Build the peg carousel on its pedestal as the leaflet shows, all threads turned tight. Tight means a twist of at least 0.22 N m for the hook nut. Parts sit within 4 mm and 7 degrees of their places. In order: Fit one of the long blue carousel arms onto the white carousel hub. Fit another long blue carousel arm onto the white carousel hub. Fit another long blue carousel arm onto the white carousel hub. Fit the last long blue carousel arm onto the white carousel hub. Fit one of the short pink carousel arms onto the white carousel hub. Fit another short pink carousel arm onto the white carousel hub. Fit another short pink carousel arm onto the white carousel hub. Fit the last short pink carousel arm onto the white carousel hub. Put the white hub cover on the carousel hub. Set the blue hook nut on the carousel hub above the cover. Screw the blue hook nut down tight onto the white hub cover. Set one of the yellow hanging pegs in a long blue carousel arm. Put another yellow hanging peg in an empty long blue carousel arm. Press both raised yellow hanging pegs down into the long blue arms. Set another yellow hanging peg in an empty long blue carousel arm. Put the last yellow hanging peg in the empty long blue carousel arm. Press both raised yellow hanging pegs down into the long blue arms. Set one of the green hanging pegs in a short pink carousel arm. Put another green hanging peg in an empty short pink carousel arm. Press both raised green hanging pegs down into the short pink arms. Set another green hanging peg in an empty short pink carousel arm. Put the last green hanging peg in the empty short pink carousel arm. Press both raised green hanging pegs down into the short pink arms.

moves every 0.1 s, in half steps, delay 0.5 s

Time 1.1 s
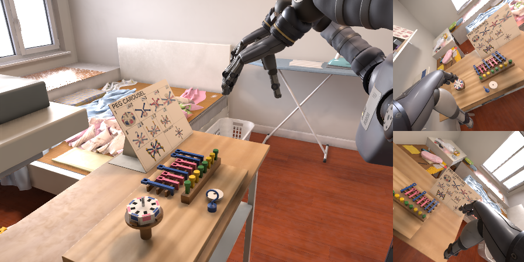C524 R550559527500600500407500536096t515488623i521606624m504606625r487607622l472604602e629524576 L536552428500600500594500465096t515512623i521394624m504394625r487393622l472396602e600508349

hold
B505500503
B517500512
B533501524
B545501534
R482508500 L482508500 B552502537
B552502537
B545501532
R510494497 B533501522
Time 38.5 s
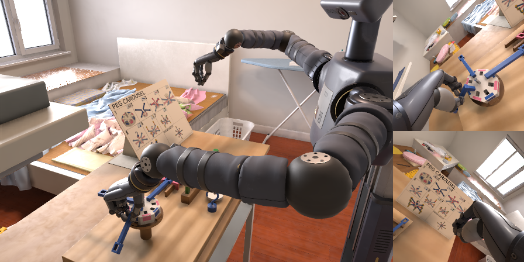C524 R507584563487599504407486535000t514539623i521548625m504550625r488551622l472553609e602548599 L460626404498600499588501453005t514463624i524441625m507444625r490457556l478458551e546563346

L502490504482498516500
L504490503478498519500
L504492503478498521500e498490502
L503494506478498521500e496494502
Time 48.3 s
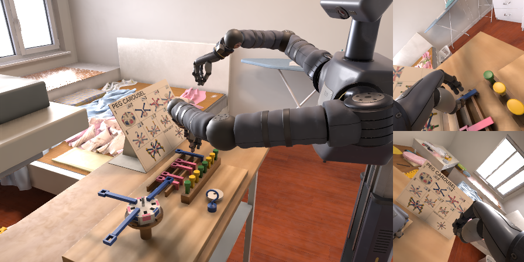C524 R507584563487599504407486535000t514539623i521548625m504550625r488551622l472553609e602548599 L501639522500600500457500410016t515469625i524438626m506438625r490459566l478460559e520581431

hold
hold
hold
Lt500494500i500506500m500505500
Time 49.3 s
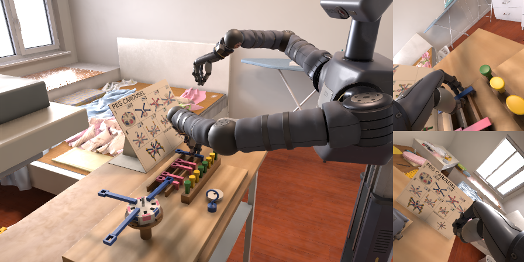C524 R507584563487599504407486535000t514539623i521548625m504550625r488551622l472553609e602548599 L501646523500600501456500410011t515466625i524440626m506440625r490459566l478460559e522586433

Lt501490497i499506498m500504498r500500497
L502490500t501490497m500505498r500500497l501499498
L502472498t501491497m500504498r500500497l500500498
L496454486500490500500r500500497l500500498
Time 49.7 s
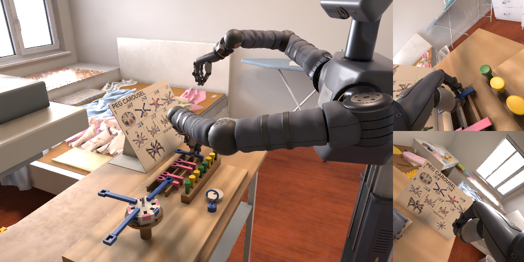C524 R507584563487599504407486535000t514539623i521548625m504550625r488551622l472553609e602548599 L501646523500600501456500410008t515465624i524442626m506441625r490459565l478460559e522586433

L492440469500474500500r500500497l500500498e476458435
L487440445500456502500l500499498e472448403
L485444425502442502500t501490497r500499498l500499498e477442382
L486452417504434500500t501488496m499505498r500499498l500499498e487438383
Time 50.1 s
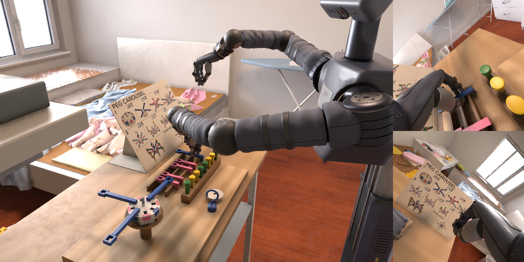C524 R507584563487599504407486535000t514539623i521548625m504550625r488551622l472553609e602548599 L501645523500600500456500410008t515464624i524442626m507441625r490459561l479460556e521584432

L488458417504432498500t502487496i499507498m499506498e497436398
Re498498498 L488466419504432498500r499499499l500499499
L488470419502432498500t502487496
L486472417502432498500r500499499
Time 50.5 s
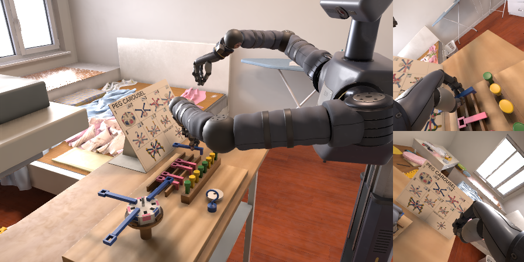C524 R507584563487599504407486535000t514539623i521548625m504550625r488551622l472553609e602548599 L499633514498600500480500402008t515465624i524442626m507441625r490460558l479459553e516574412

Rt501504499 L486476417504432498500r500499499
L484476417504432498500
Ri500502500 L484478417502432498500
L484480417502430498500
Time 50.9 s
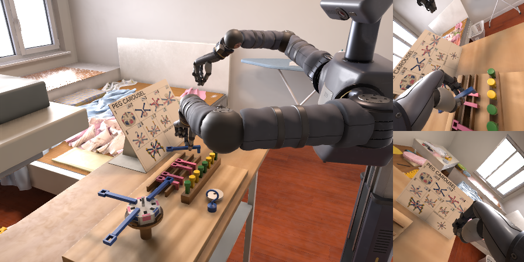C524 R507584563487599504407486535000t514539623i521548625m504550625r488551622l472553609e602548599 L495623493498600502536503407007t515464624i524442626m506442625r490458556l478458551e517560391

L484482417504430498500
L484484417504432498500
L484486417501432496500e513490476
L484486417501432496500e512488480
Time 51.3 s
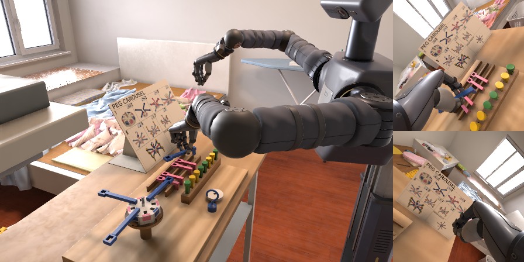C524 R507584563487599504407486535000t514539623i521548625m504550625r488551622l472553609e602548599 L493618477497600504573505432007t515464624i524442626m506442625r490457556l478458551e522558377

L484488417501432496500e512492480
L484490417503432496500
L483494415503432496500
L483496415503430496500
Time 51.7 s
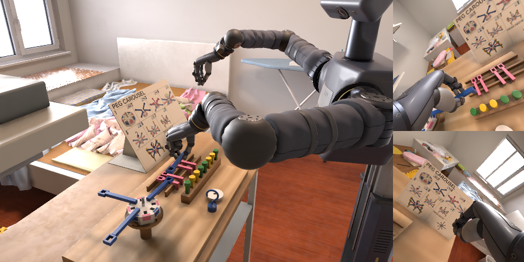C524 R507584563487599504407486535000t514539623i521548625m504550625r488551622l472553609e602548599 L489615458496600506597505478007t515464624i524442626m506442625r490457556l478458551e526558369

Rt501503499 L483498415503430494500
L484502417503432494500e507498491
L484508417503432494500
L485516427503440496500
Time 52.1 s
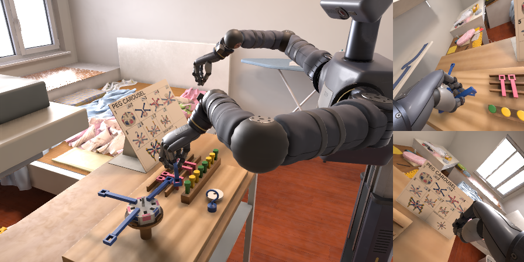C524 R507584563487599504407486535000t514539623i521548625m504550625r488551622l472553609e602548599 L486612440495600507596502529007t515464624i524442626m506442625r490457556l478458551e529557364

L489528443501454496500t501489497i498506498m500505498r500499500
L493534463501470496500t501490497
L498530484t501491497i499505498m500504498
L500520500
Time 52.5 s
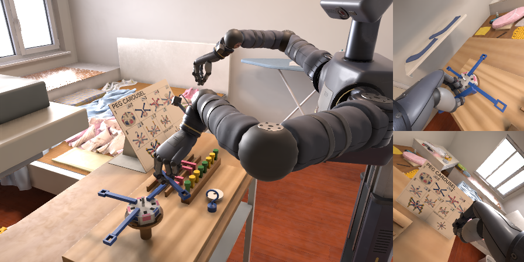C524 R507584563487599504407486535000t514539623i521548625m504550625r488551622l472553609e602548599 L483612421495600508568498573007t515464624i524442626m506442625r490457556l478458551e532558360

L500508502
hold
hold
hold
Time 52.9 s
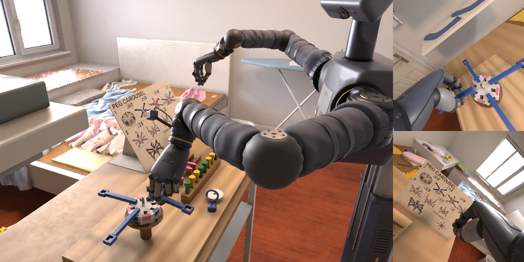C524 R507584563487599504407486535000t514539623i521548625m504550625r488551622l472553609e602548599 L481619410495599509543494590008t515465624i524442626m506442625r490457556l478458551e533561359

hold
hold
hold
L500504502500496500500
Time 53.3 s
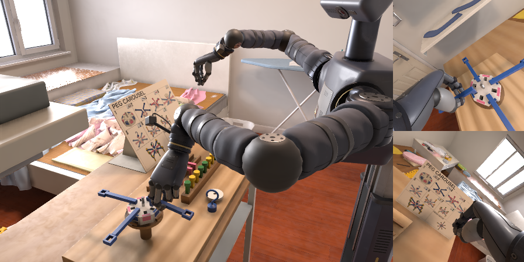C524 R507584563487599504407486535000t514539623i521548625m504550625r488551622l472553609e602548599 L481620410495600509543494590008t515465624i524442625m506442625r490457556l478458551e532562359

L500508502500494500500
L500508500
L502506498
L502504498
L501502496498500498500
L500504500489500495500
L497506508483500494500
